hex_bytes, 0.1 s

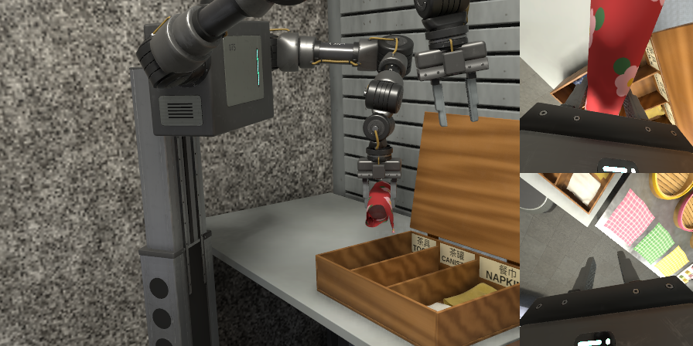R 334 140 1039, 14 99 -3, 98 -14 -15, 40. L 297 432 1565, 0 100 0, 97 1 -24, 57. Base. Camera 639, -1 21 98, 100 6 0

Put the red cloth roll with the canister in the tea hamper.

800800800800800800A2E8008008008008008008738008007DA
